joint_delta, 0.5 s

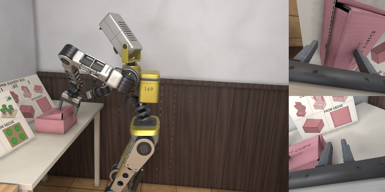R joints 59 53 -97 144 -14 -107 101, 406 -213 165, 90 -26 -35, -28 -96 -2, 22. L joints 117 1 -129 103 -96 42 11, 436 -43 115, 35 -15 -92, 93 -5 36, 91. Torso joints 414. Base. Camera -85 1388 602, 3 -97 -24, -100 -4 4

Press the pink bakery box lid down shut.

L442502498498423510546499 B500500500
